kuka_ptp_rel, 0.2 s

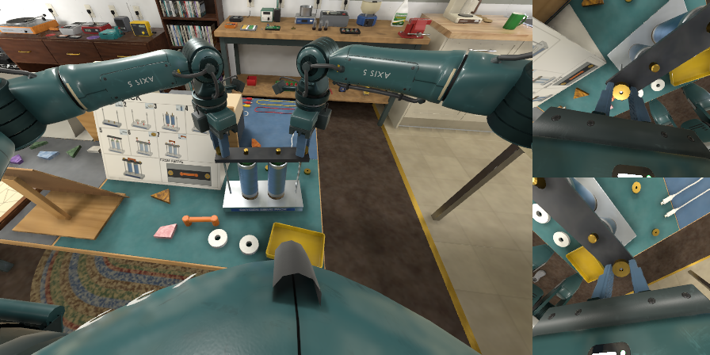R joints 96 15 -99 74 -82 85 -10, 526 -45 1024, 0 0 -100, 93 -36 0, 29. L joints 89 36 -88 91 -91 92 10, 503 164 1023, 0 0 -100, -70 -71 -1, 27. Torso joints 453. Base. Head 6 49. Camera 107 8 1378, 66 7 -75, 10 -99 0

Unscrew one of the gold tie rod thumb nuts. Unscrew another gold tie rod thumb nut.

R: PTP_REL {A1 -0.73, A2 -0.07, A3 1.11, A4 -0.71, A5 -0.28, A6 0.92, A7 -23.90}
R: GRIP(18.8)
L: PTP_REL {A1 0.23, A2 -0.13, A3 -0.29, A4 -0.36, A5 0.43, A6 -0.02, A7 23.44}
L: GRIP(22.1)
